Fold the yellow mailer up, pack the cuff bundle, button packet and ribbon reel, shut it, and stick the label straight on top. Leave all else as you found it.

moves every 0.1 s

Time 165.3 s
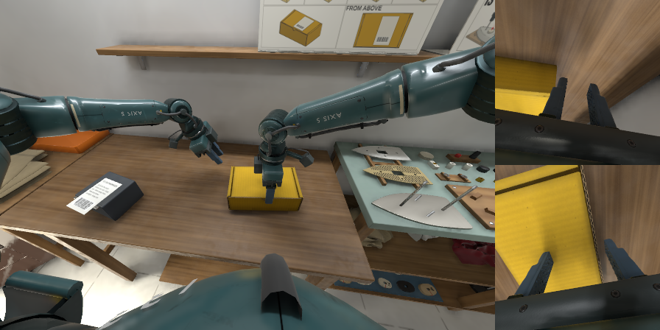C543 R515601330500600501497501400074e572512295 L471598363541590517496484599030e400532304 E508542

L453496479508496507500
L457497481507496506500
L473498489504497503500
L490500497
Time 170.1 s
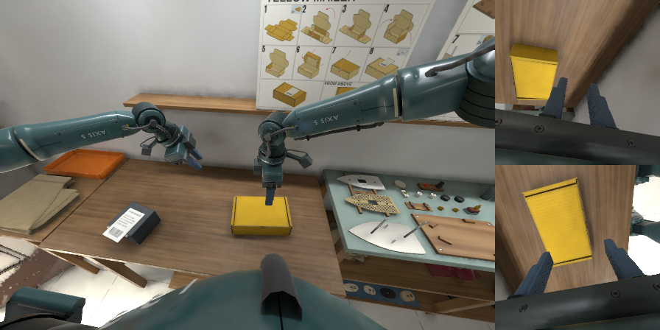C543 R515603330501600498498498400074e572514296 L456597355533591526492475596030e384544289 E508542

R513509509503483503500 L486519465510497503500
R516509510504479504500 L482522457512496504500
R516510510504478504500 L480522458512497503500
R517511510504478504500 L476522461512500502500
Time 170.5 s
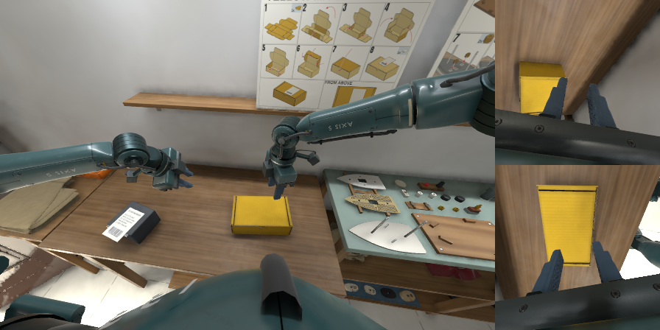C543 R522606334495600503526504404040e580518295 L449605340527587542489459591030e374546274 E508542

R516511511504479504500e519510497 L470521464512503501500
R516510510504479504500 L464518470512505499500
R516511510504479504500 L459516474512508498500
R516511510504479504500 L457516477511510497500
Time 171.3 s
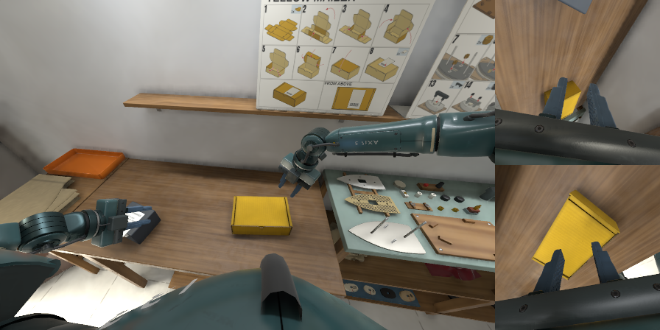C543 R534615342481598507573519435040e594530292 L419620318541568560503433574030e367533237 E508542

R512508508503484503500 L466511485509507498500
R514510509504481504500 L461513480510510497500
R516511509504479504500 L457514477511511496500e500499506
R516510509504479504500 L457514477512511496500
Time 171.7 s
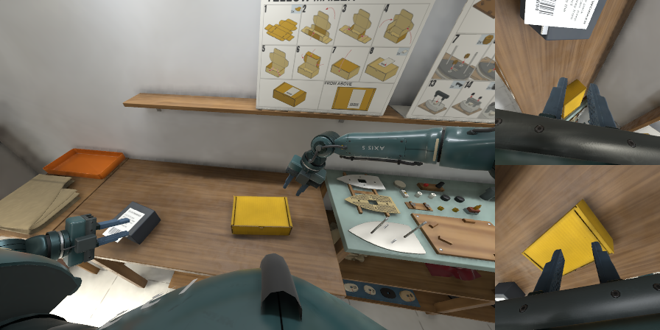C543 R540619346475597506587525457040e599537290 L403625310552558563509423563030e367528239 E508542

R517510510504479504500 L457514477512511496500
R517511510504478504500 L457514476511510496500
R516511509504478504500 L457514477511510497500
R516510508504480503500 L458513478511510497500
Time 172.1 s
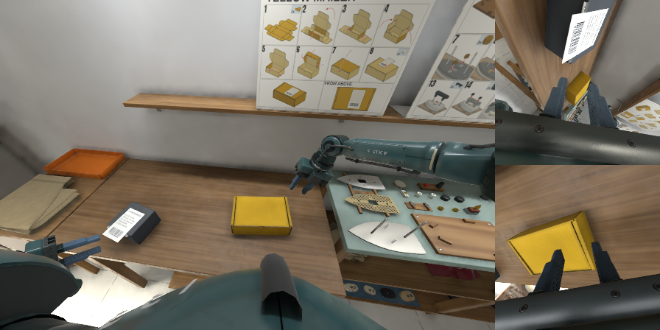C543 R547624350467595502594533488040e601545288 L384631300564544563514413547030e366537245 E508542

R510506506503487502500 L473508487508506498500
R504503503 L489503495
L499500501501500500500
hold
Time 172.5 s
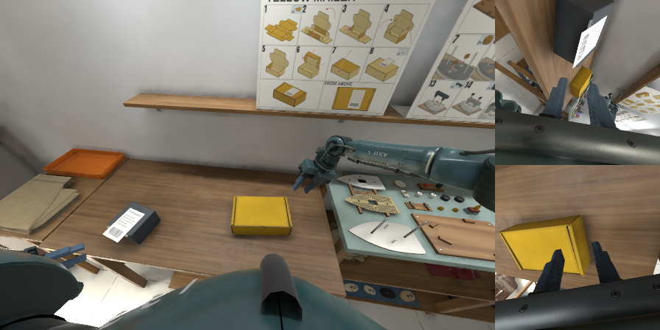C543 R550625351465594500594535499040e601548288 L377633296568538562515409539030e367543249 E508542

L501501502
L504507509
L507515517
L508516521
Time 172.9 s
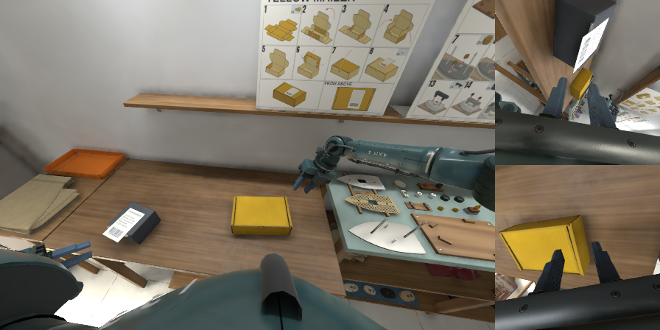C543 R550625351466594500594534499040e601548288 L379636300569538562515409539030e367546251 E508542

L507512520
L506507518
L506503515
L505501514
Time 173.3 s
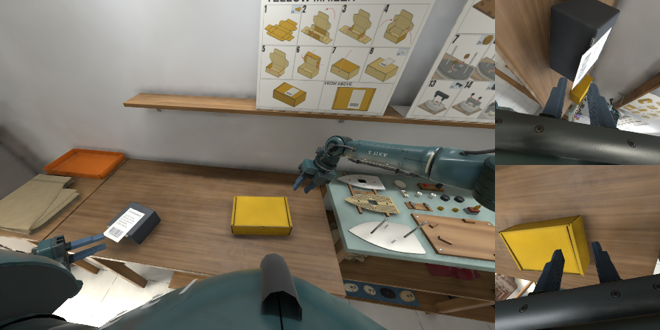C543 R550625351466594500594534499040e601548288 L381639307569538562515409539030e368550253 E508542

L505501513
L504500509
hold
hold
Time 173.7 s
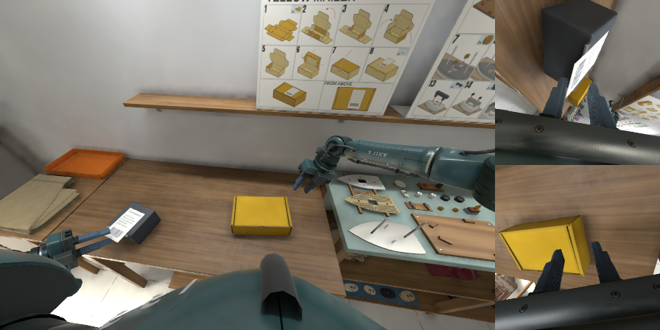C543 R550625351466594500594534499040e601548288 L383640311568538562515409539030e368551254 E508542

L499500499500500500470
hold
hold
hold
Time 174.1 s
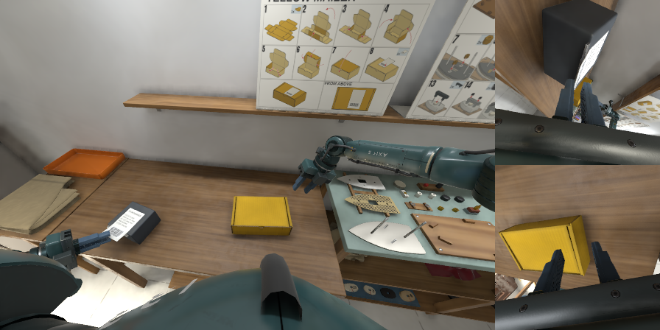C543 R550625351466594500594534499040e601548288 L383640311568538562515409539007e368551254 E508542

hold
hold
hold
hold
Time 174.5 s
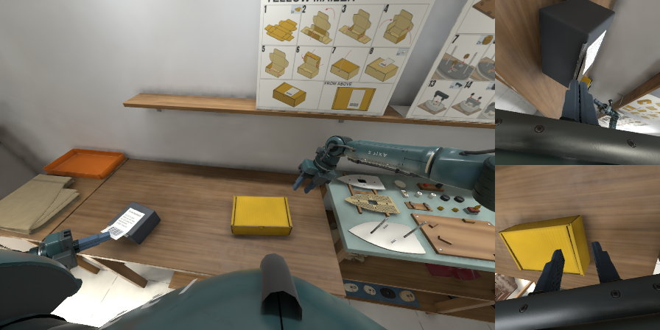C543 R550625351466594500594534499040e601548288 L383639311569537562515409538000e368551254 E508542

L499498498
L499494496
L498490494
L497487494
